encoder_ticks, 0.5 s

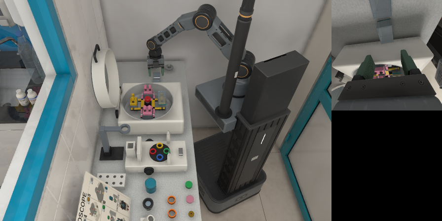R joints -43 39 95 13 51 55, 383 349 147, -19 7 -98, -35 -94 0, 65. Torso joints 557. Base. Camera -785 834 1228, 60 -28 -75, -43 -90 0
1557,2493,3134,2200,2634,2670,65,557,0,0,2048

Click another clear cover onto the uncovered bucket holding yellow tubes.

1572,2582,3105,2213,2579,2640,65,557,0,0,2048
